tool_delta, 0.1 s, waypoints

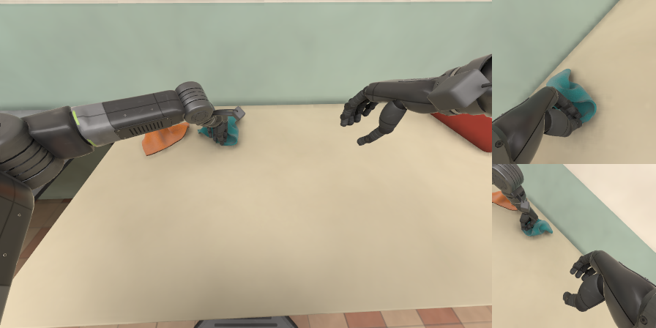R 234 215 288, -7 98 20, -30 -21 93, 38, tips 15 20 125, 21 73 125, 4 73 125, -13 74 122, -28 76 109. L -85 385 455, 0 100 1, -19 1 -98, 0, tips 16 -38 125, 21 -52 126, 4 -53 126, -13 -47 122, -28 -49 110. Base. Head 0 34. Camera 402, 0 75 66, 100 0 0

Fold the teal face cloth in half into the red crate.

R500500500500500500501t500500500i500500500r500500500l500500500 L499503500499500500500t504464481i498520490m501511495r500500500l500500500 B500500500 E500500
